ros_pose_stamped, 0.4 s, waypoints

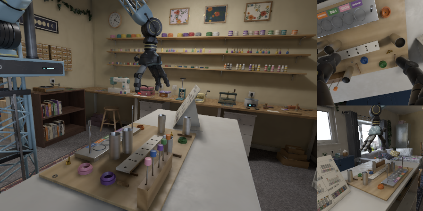R 626 359 280, -1 0 -100, 23 97 0, 115, tips 0 -73 176, 30 125 157, 0 65 178, -30 124 157. Base. Camera 1043 -391 369, -42 88 -21, 90 44 5
pose: {position: {x: 0.6259, y: 0.3588, z: 0.2801}, orientation: {x: -0.118, y: -0.993, z: 0.002, w: 0.006}}
gripper: {position: 0.1155}
thumb: {thumb_x: 0.0000, thumb_y: -0.0733, thumb_z: 0.1762}
index: {index_x: 0.0303, index_y: 0.1247, index_z: 0.1567}
middle: {middle_x: 0.0000, middle_y: 0.0655, middle_z: 0.1781}
ring: {ring_x: -0.0303, ring_y: 0.1241, ring_z: 0.1574}
base: {forward: 0.0000, left: 0.0000, turn_left: 0.000}

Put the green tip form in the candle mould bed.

pose: {position: {x: 0.6989, y: 0.3762, z: 0.2134}, orientation: {x: -0.202, y: -0.979, z: 0.000, w: -0.003}}
gripper: {position: 0.0864}
thumb: {thumb_x: 0.0000, thumb_y: -0.0609, thumb_z: 0.1762}
index: {index_x: 0.0303, index_y: 0.1248, index_z: 0.1566}
middle: {middle_x: 0.0000, middle_y: 0.0466, middle_z: 0.1780}
ring: {ring_x: -0.0303, ring_y: 0.1239, ring_z: 0.1577}
base: {forward: 0.0002, left: 0.0000, turn_left: 0.000}
